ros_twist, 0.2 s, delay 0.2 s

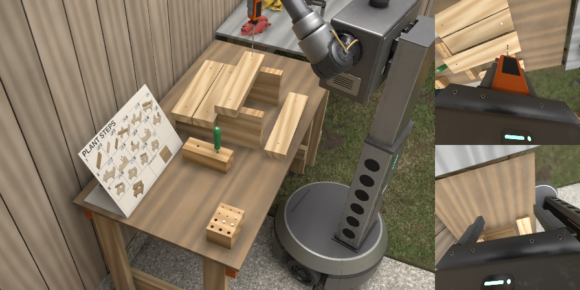R 430 -289 313, 0 0 -100, -97 -22 0, 106. L 516 16 449, 0 0 -100, -25 -97 0, 42. Base. Camera -385 1438 1338, 44 -57 -70, -79 -61 0

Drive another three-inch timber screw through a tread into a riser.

right_twist: {linear: {x: 0.000, y: 0.000, z: 0.000}, angular: {x: 0.00, y: 0.00, z: 0.00}}
right_gripper: {position: 0.106}
left_twist: {linear: {x: 0.008, y: -0.003, z: -0.062}, angular: {x: 0.00, y: 0.00, z: 0.00}}
left_gripper: {position: 0.026}
cmd_vel: {linear: {x: 0.000, y: 0.000}, angular: {z: 0.00}}
